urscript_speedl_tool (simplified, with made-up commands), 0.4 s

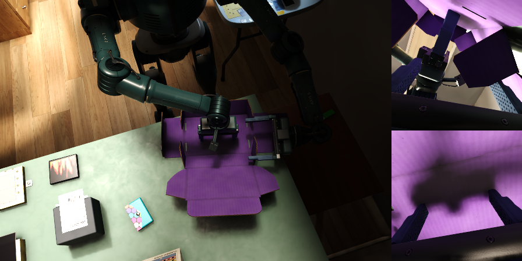R 23 942 372, 0 100 0, -100 0 -3, 100. L 125 871 336, -99 10 -2, 4 19 -98, 110. Base. Camera 1259, -5 92 39, 100 6 0

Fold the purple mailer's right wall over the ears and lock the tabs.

right: speedl(in_tool([0.000, 0.000, 0.001, 0.00, 0.00, 0.00]), a=5)
right: rq_move(23)
left: speedl(in_tool([0.003, -0.094, 0.001, 0.02, 0.03, -0.09]), a=5)
left: rq_move(0)
set_base([0.000, 0.000, 0.000])
